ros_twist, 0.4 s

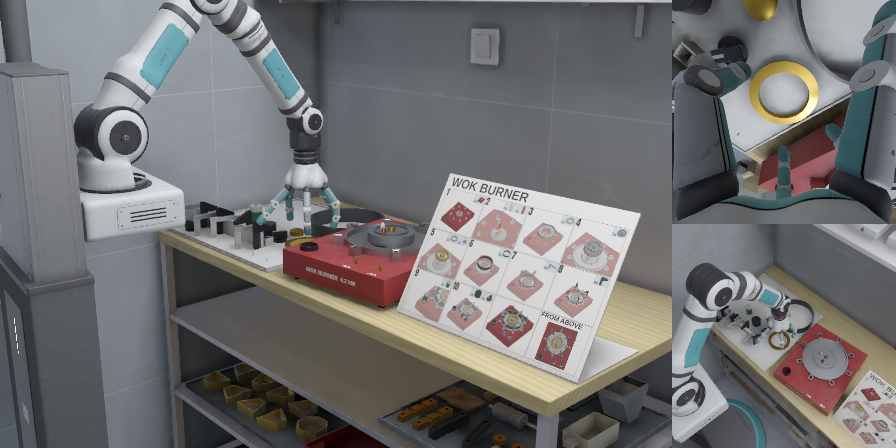R 556 75 77, 0 0 -100, 11 -99 0, 120, tips 0 -68 147, 112 -36 130, 40 55 147, -40 55 147, -113 -37 129. Base. Camera -443 -1584 626, 53 80 -28, 84 -55 -1

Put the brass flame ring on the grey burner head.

twist: {linear: {x: -0.001, y: 0.001, z: -0.101}, angular: {x: 0.00, y: 0.01, z: 0.00}}
gripper: {position: 0.121}
thumb: {thumb_x: 0.000, thumb_y: 0.000, thumb_z: 0.000}
index: {index_x: 0.000, index_y: 0.000, index_z: 0.000}
middle: {middle_x: 0.000, middle_y: 0.000, middle_z: 0.000}
ring: {ring_x: 0.000, ring_y: 0.000, ring_z: 0.000}
little: {little_x: 0.000, little_y: 0.000, little_z: 0.000}
cmd_vel: {linear: {x: 0.000, y: 0.000}, angular: {z: 0.000}}
